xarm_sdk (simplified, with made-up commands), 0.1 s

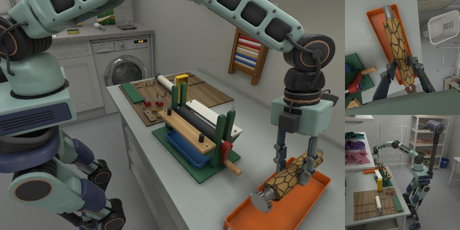R 534 -513 149, 4 -25 -97, 8 -96 25, 42. Base. Camera 121 -639 519, 41 72 -56, 88 -48 1
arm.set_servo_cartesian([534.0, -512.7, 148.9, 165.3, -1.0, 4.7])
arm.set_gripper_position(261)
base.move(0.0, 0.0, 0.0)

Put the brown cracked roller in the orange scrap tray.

arm.set_servo_cartesian([536.7, -518.6, 107.9, 164.5, -0.4, 8.2])
arm.set_gripper_position(203)
base.move(-0.1, 0.0, 0.0)
